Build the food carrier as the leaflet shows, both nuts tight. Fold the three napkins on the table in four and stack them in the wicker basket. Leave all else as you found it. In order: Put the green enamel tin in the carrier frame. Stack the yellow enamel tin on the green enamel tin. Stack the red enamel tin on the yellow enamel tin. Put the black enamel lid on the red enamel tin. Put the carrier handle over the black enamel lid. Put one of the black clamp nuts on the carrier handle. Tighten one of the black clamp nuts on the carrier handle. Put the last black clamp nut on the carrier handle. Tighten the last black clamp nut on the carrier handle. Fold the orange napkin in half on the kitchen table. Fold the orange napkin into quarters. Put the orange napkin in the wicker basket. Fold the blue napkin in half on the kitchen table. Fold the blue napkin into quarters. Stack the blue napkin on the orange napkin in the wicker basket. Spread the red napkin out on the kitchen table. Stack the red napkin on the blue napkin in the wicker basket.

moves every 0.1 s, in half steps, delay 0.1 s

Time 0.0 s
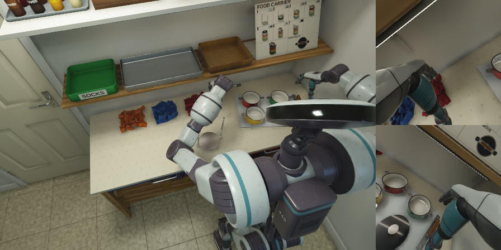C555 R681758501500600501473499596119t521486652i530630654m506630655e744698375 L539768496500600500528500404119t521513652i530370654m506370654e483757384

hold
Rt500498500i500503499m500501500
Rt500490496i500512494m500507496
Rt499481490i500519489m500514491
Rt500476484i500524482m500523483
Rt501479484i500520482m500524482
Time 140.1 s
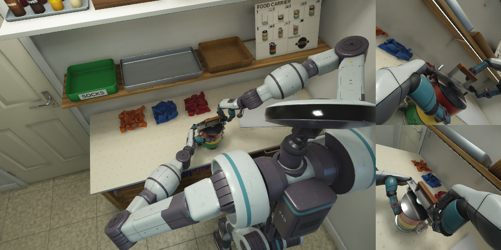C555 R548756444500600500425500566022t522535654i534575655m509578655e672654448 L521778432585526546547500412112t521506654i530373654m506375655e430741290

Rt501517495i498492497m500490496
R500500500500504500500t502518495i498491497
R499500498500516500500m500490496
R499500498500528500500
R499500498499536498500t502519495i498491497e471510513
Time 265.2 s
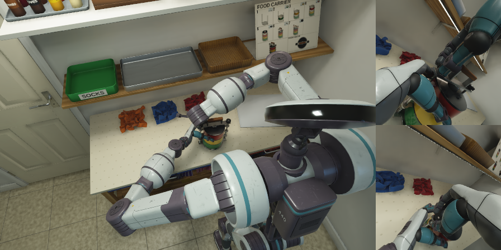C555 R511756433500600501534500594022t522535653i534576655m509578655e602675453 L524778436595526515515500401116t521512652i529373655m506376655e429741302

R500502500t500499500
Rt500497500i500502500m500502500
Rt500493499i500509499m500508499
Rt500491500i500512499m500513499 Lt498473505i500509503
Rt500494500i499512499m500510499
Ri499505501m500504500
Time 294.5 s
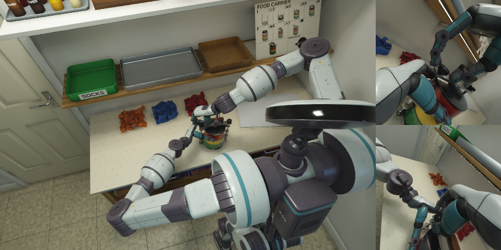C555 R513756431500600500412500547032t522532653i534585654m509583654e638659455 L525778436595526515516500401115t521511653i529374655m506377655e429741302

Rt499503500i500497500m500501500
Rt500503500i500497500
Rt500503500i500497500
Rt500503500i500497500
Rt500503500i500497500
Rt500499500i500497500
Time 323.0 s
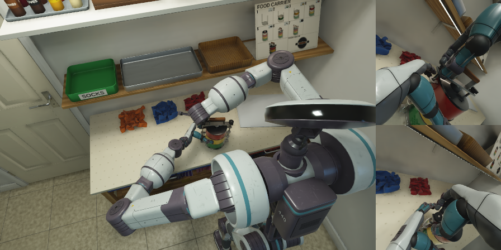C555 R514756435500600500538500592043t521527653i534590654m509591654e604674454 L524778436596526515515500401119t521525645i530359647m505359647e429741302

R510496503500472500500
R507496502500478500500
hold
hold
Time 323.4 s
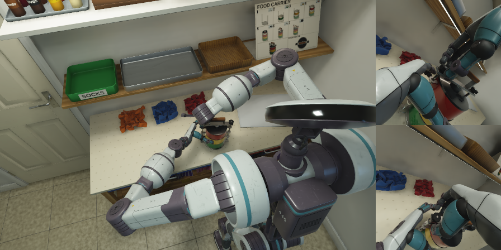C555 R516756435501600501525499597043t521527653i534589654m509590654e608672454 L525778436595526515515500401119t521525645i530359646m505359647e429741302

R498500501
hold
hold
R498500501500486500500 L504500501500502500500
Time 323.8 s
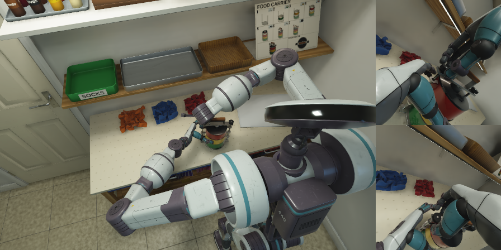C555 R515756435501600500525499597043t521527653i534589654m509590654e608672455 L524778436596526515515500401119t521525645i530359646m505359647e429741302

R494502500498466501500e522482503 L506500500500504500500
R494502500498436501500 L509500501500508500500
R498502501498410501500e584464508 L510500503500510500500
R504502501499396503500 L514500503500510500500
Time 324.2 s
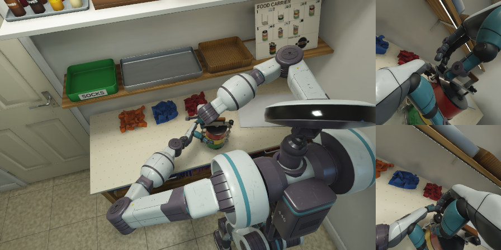C555 R514756435501600500491500600043t521527653i534589654m509590654e613669455 L526778436596526511511500401119t521525645i530359646m505359647e429741304

R504498501499398503500e608472504 L514500503501510502500
R504500499497422503500 L513502502500510500500
R500500500497450503500 L510500503500510500500
R497502499499474503500e529496498 L507500502500508500500
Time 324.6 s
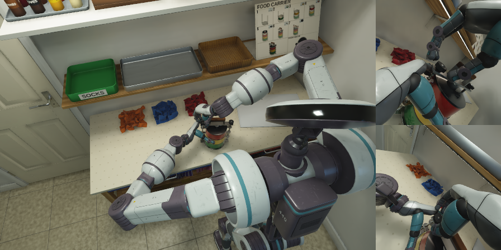C555 R515756435501600501434500575043t521527653i534589654m509590654e631662456 L529778436597526504504500400119t521525645i530359646m505359647e429742307

L505500502500506500500
L503500501
hold
hold
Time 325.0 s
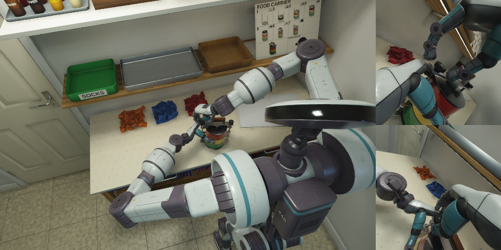C555 R514756435501600501428500570043t521527653i534589654m509590654e635662456 L530778436597526500500500400119t521525645i530359646m505359647e430743310

hold
R500500500 Lt500497501i500501501m500501501
Lt500494503i500504503m500504503
hold
Li500505503m500505503
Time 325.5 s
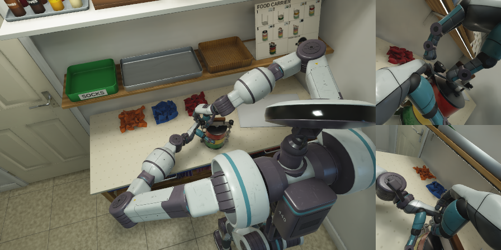C555 R514756435500600501428500570043t521527653i534589654m509590654e635662456 L530778436597526500500500400119t521523646i530360647m505360648e430743310

Lt500498501i500506503m500505503
Lt500497502i500505503m500505503
Li500505503m500505503
Lt500497502m500505502
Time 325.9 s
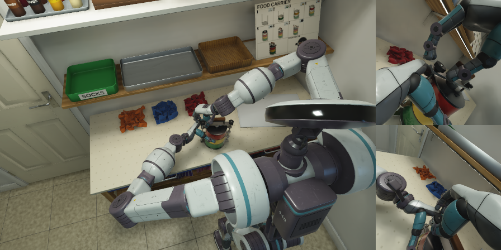C555 R514756435500600501428500570043t521527653i534589654m509590654e635662456 L530778436597526500500500400119t521519649i530366651m505366652e430743310

Lt500496502i500500499m500505501
Lt500496502i500500499m500505500
Lt500495502m500499500
Lt500495502
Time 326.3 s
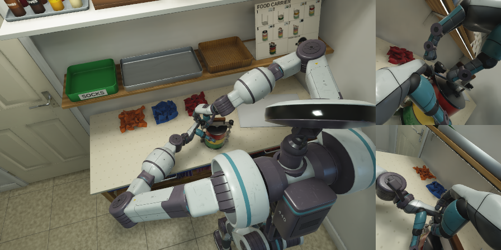C555 R514756435500600501428500570043t521527653i534589654m509590654e635662456 L530778436597526501501500400119t521515651i530367652m505370654e430743310

Li500499499
Lt500497501
Lt500497501i500503502m500504501
Lt500490502i500508503m500507501
Lt500483503i500512504m500509501
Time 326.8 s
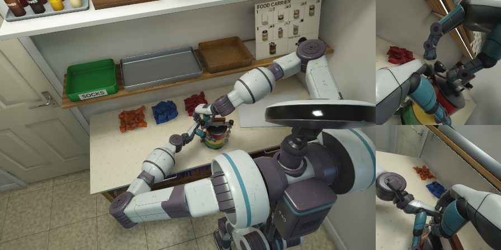C555 R514756435500600501428500570043t521527653i534589654m509590654e635662456 L530778436597526500500500400119t521511653i530366651m505369654e430743310

Lt500482504i500511503
Lt500482504i500511504m501510501
hold
hold
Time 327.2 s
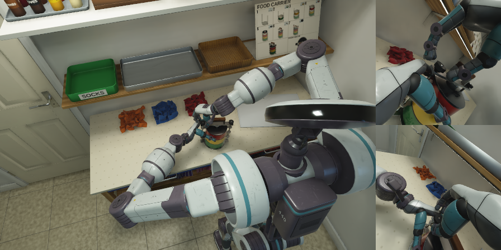C555 R514756435500600501428500570043t521527653i534589654m509590654e635662456 L530778436597526501501500400119t521509653i530369652m505371654e430743310

L502500499
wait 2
R504500501
R507500502t500502500i500499500m500499500
Rt500505500i500496500m500495500
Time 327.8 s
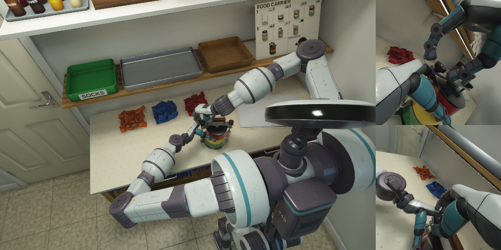C555 R514756435500600501428500570043t521527653i534589654m509590654e635662456 L530778436597526501501500400119t521509653i530369653m506371654e430743310

R503500501
Rt500505500i500496500m500495500
Rt500505500i500496500m500495500
Ri500496500m500495500
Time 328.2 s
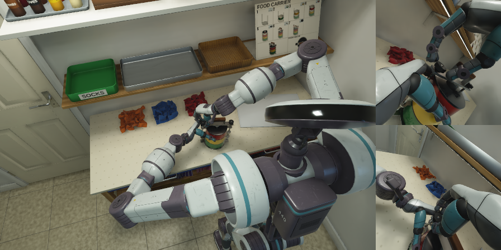C555 R515756436500600501428500570034t522531653i534586654m509585654e636662456 L530778436597526501501500400119t521509653i530369653m506371654e430743310

Rt500504500i500496500m500495500
Rt500505500i500496500m500495500
Rt499500500i500496500m500495500
Ri500496500m500498500
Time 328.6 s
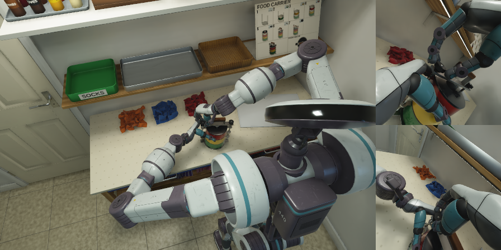C555 R515756436500600501428500570024t522535654i534581654m509579654e636662456 L530778436597526501501500400119t521509653i530369653m506371654e430743310

Rt500503499i500501500
Rt501514497i499497499m500496498
Rt502523493i499493497m500491496
Rt503528491i498488496m499488495
R500500500m499488495
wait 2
R500500500500516500500
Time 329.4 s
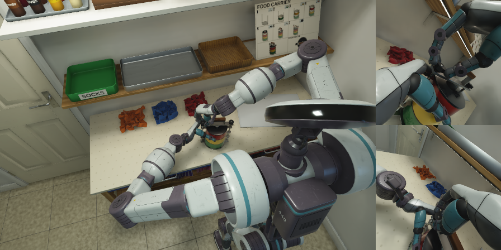C555 R515756435500600501428500570020t521538653i533578654m509577654e636662456 L530778436597526501501500400119t521509653i530369653m506371654e430743310

R500500500500532500500
R500500500500538500500e465506502 Lt501481504i499511503m500509501
R500500500500538500500
R500500500500540500500
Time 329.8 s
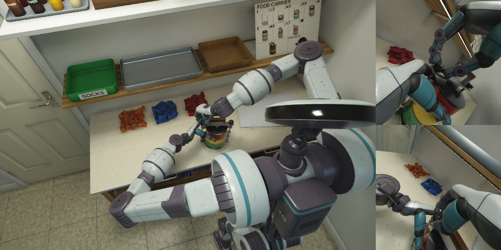C555 R515756435500600500442500581020t518538653i533578654m509578655e632664456 L530778436597526500500500400119t521509653i530369653m506371654e429743310

R502500499501540497500t509525492m499485494
R503500501501538497500e457504498
R502500499501538497500
R502500499500540500500t511525492i499491497
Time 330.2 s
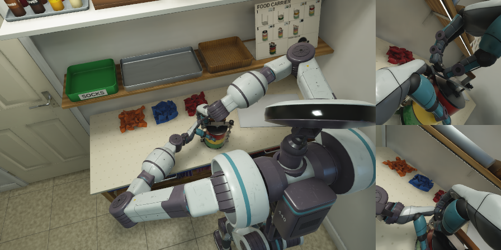C555 R515756436500600500463500593020t516539653i533577654m509580655e624666456 L530778436597526500500500400119t521509653i530369653m505371654e430743310

R502500499500538500500
R502498499501524497500
R502498499501510497500
hold
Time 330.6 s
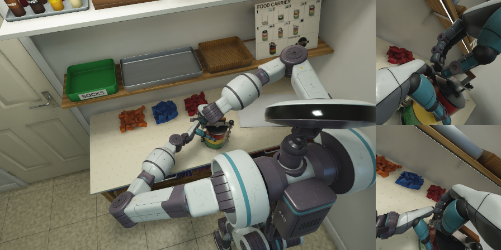C555 R515757436500600500489500599018t519540653i535576653m509579655e618669456 L530778436597526500500500400119t521509653i530369653m505371654e430743310

Rt510523492m499484493
hold
hold
hold
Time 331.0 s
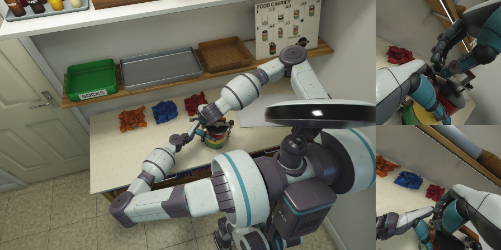C555 R515756436500600500490500599017t520540653i535576653m508579655e617669456 L530778436597526500500500400119t521509653i530369653m505371654e430743310

R502500499500516500500e484498497
R502500499500532500500
R500500500500538500500
R500500500499540498500
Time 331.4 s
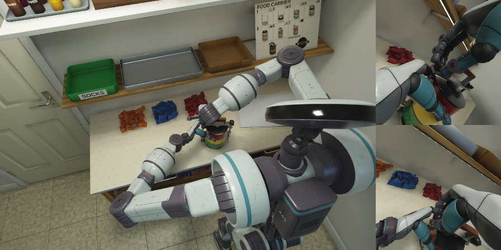C555 R515757436500600500504500600017t520540652i535576653m508579655e614669455 L530778436597526500500500400119t521509653i530369653m505371654e430743310

R502498499499540498500e464516496
R504498499502538499500t512523493
R503500497502524499500
R501500497499512498500
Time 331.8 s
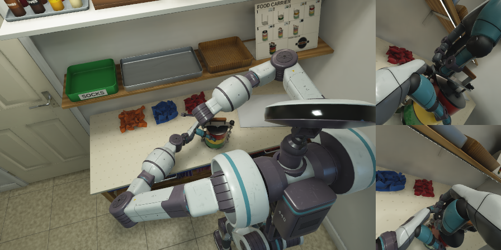C555 R515756436500600501529499596017t517541652i535576653m508581655e608673455 L530778436597526500500500400118t522508653i530369653m505371655e430743310

Rt515522493i496492498m500481492
hold
Lt500483503i499509503m500510501
Rt516523492i497491497
Rt512518495i498493498m499485494 Lt500487503i500507502m500508501
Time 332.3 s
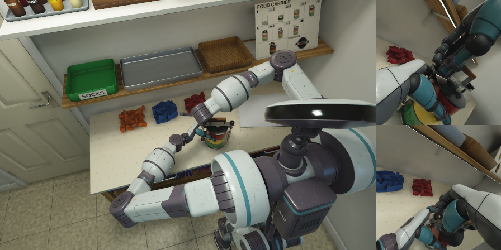C555 R515756436501600501530499595018t517541652i535576654m509581655e607674454 L530778436597526500500500400118t522508654i530369653m505371655e430743310

R502500495t504506499i499498499m500495498 Lt500496501i500503501m500502500
Rt500499500i499500500m500501500 Lt500501500i500500499m500499500
Ri499501500 Lt500501500
Rt501499500i499501500 Li500499499m500499500
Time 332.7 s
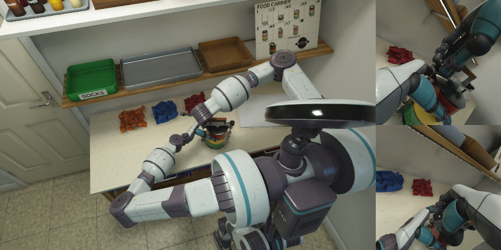C555 R515756436500600501531499595019t516540653i535576654m509583655e607674454 L530778436597526500500500400119t522509653i530368653m505370654e430743310

Rt501499500i500502500m500500499 Lt500501500i500498499m500499499
Rt500497500i500504500m500501499 Lt500503499i500496498m500496498
Rt502492500i500508500m500505499 Lt500509496i500493496m501493496
Rt503489500i500512500m500509499 Lt500513494i500490494m501491495
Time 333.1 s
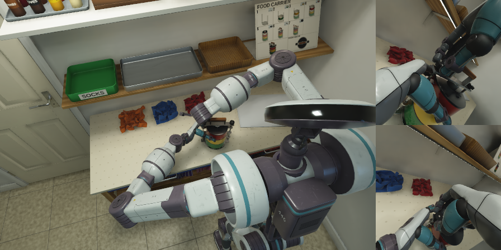C555 R515756436501600500532499595024t517538653i536580654m509584655e607674454 L530778436597526500500500400119t522511653i530367651m505368654e429743310

Rt504489501i499514500m500507500 Lt500514492i500489492m501490493
Ri498507501m500503500 Lt499512493i500490493m500491494
Ri498501500m500499500 Lt500508494i500495496
Rt501499500i499497500 Lt497503496i500499499
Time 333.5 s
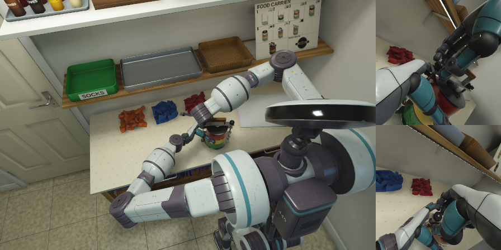C555 R516756435501600500532500595046t520526653i535593654m509592654e607674454 L530778436597526500500500400119t522526646i530355643m506357646e430743310

Lt500500499i500502502
hold
R501494502
R499488503 L498500501
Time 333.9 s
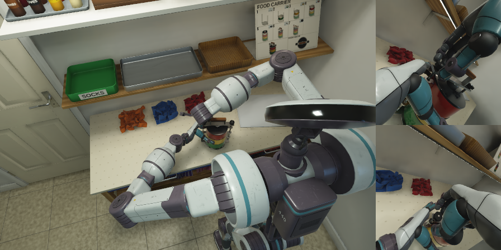C555 R516756436501600500532500595045t521525653i534591654m509591654e607674454 L530778436597526500500500400119t521529643i530354643m506354645e429743310

R498480501500496500500 L485496501
R497474499500492500500 L466492500
R496462499500490500500 L445486501
R494454500500486500500e513462500 L430480500
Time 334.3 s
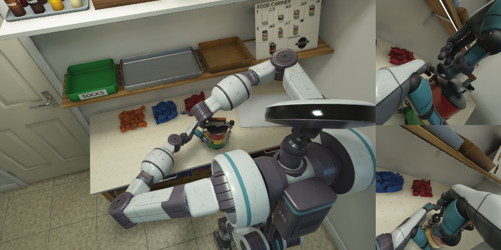C555 R515753436501600500529500596045t521525653i534591654m509591654e608672454 L526777436597526500500500400119t521529643i530355644m506354645e429742308

R492456503500480500500e517460500 L423478500499500504500
R492464503500476500500e519468500 L422478501499500509500
R493474505498476501500e522476501 L424478502499500509500
R492476507498476501500 L424478502500500513500
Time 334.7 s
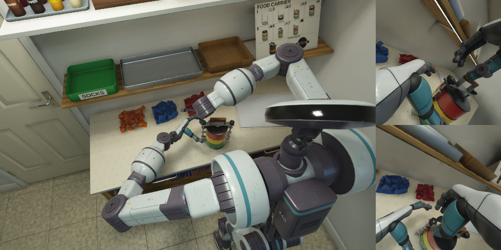C555 R514744436501600500516499599045t521525653i534591654m509591654e611664454 L511773436596529501501500400119t521529643i530355644m506354645e425735304

R492480507500474500500 L427480503500502519500
R490480508501474502500 L431480504501504525500
R491482512501474502500 L436480504503504531500e472434504
R492486513498476501500 L437482503503504533500e474434505
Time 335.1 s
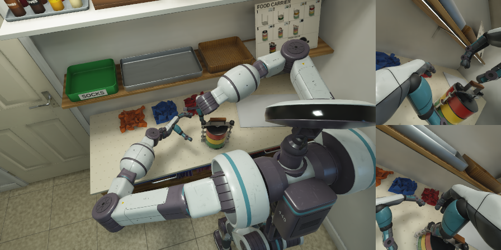C555 R512739437501600501497499600045t521525653i534591654m509591654e615660455 L495769436591541500500500400119t521529643i530355644m506354645e420724303

R490486512498476501500 L440480505503504533500
R488486513501474502500 L441480506501504533500
R490490512501474502500e528488501 L443484506501504533500
R490492512498474501500 L444484505501504532500
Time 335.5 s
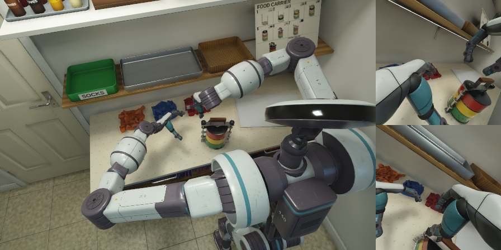C555 R510736440501600501479500598045t521525653i534591654m509591654e620658455 L482766437579562498497501400119t521529643i530355644m506354645e415711303

R488494515498476501500 L446484504501504532500
R488496515499476503500 L449486506503506533500
R486494514501474502500 L451488507503506533500
R486494514500474500500 L454488508501504533500
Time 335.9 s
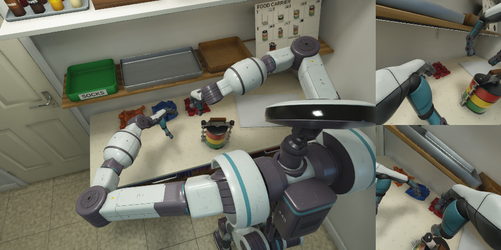C555 R507735443501600500461500592045t521525653i534591654m509591654e625658455 L470763438562578497493501400119t521529643i530355644m506354645e413704303

R485496516498476501500 L458488507501504533500
R485498516499476503500e517502500 L462490507503504533500
R488500513501480502500 L471494508503504526500
R491498510501486502500 L479496506500502519500
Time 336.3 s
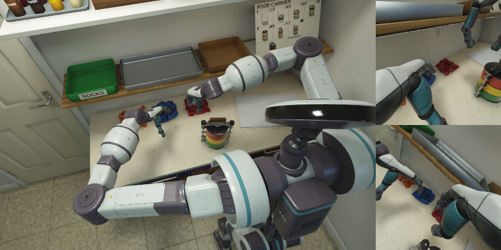C555 R504734446501600500444500583045t521525653i534591654m509591654e628658455 L460762439542591496490501400119t521529643i530355644m506354645e412701304

L490500502500500511500
hold
hold
hold
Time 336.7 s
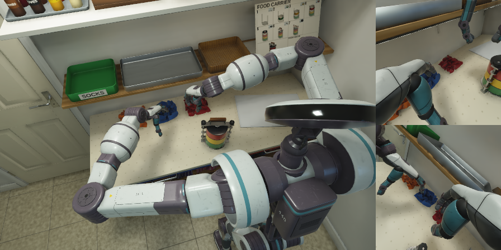C555 R502733447500600501439500579045t521525653i534591654m509591654e629658455 L456761440534594496489500401119t521529643i530355644m506354645e412700305

R500502500500498500500 B500502500
B499506500
L498500501 B499511500
B498516500
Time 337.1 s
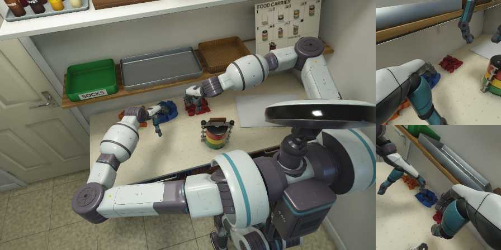C555 R502734447500600500439500579045t521525653i534591654m509591654e629658455 L456761439534594496489500401119t521529643i530355644m506354645e411700304

B498520500
B497524500
B497527500
B496530500
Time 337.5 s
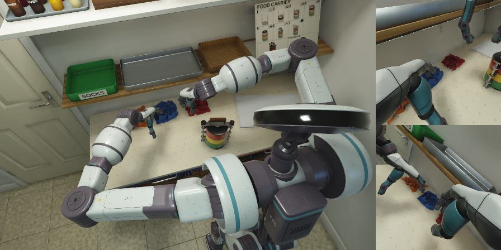C555 R493734443500600500439500579045t521525653i534591654m509591654e621658452 L447761436534594496489500401119t521529643i530355644m506354645e404700301

B496532500
B496535500
B496537501
B495538501
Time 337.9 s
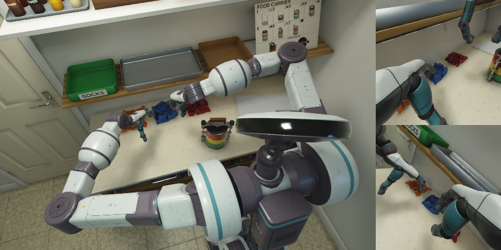C555 R480734438500600501439500579045t521525653i534591654m509591654e608658447 L434761430534594496489500401119t521529643i530355644m506354645e391700296

B495539500
B495539500
B496538500
B496537500
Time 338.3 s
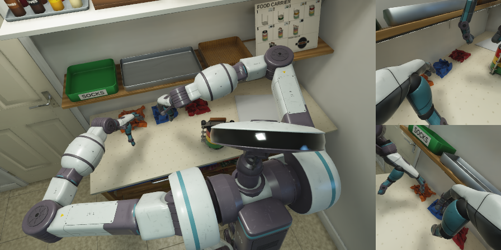C555 R464734431500600501439500579045t521525653i534591654m509591654e593658440 L418761424534594496490500401119t521529643i530355644m506354645e376700290

B496536500
B496534500
B496531500
B496528500
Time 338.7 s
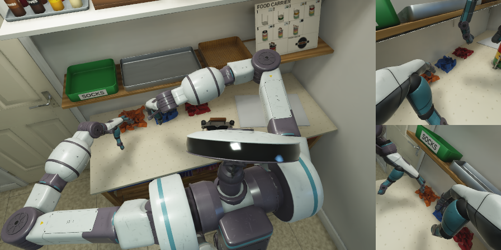C555 R450734425500600501439500579045t521525653i534591654m509591654e579658435 L404761418534594496490500401119t521529643i530355644m506354645e362700284

B497525500
B498522500
B498518500
R501500502 B498513500
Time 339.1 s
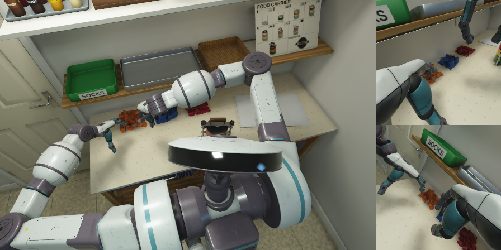C555 R441734421500600501439500579045t521525653i534591654m509591654e568658430 L394761414534594496490500401119t521529643i530355644m506354645e351700279

B499508500
hold
hold
hold
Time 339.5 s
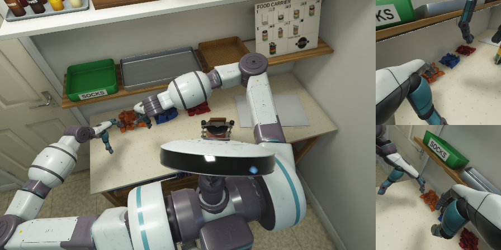C555 R438733420500600501439500579045t521525653i534591654m509591654e565658429 L392761413534594496490500401119t521529643i530355644m506354645e348700278

hold
hold
hold
hold
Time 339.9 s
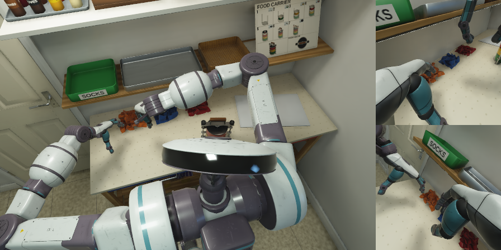C555 R438734421500600500439500579045t521525653i534591654m509591654e565658429 L392761413534594496489500401119t521529643i530355644m506354645e348700278

hold
hold
Li500501500
Lt500498502i500503503m500502501
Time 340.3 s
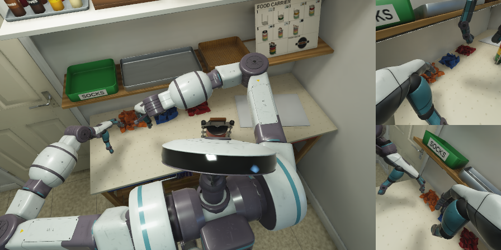C555 R438734420500600501439500579045t521525653i534591654m509591654e565658429 L392761413534594496490500401119t521529643i530355644m506354645e348700278

Lt502494505i500508506m500506504
Lt500488507i500513508m500511507
Lt501486507i500514507m500511507
Lt503489505i500510505m500510506
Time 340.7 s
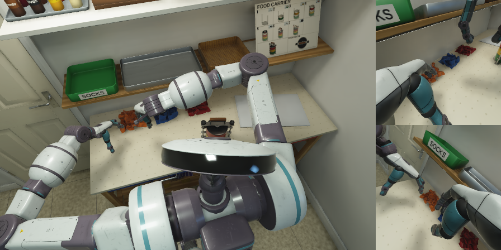C555 R438734420500600501439500579045t521525653i534591654m509591654e565658429 L392761413534594496490500401119t522521648i530364651m506362650e348700278

Lt503494503i500504502
Lt499497502
Lt497499500
Lt498501500i500498499
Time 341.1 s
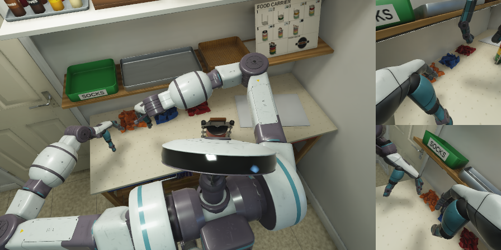C555 R438734420500600501439500579045t521525653i534591654m509591654e565658429 L392761413534594496490500401119t523513652i530373655m506369654e348700278

Ri500501501 Lt499501500
Rt500493501i500509502m500504501
Rt500480502i499522503m499516502
Rt500472501i497529501m498524503
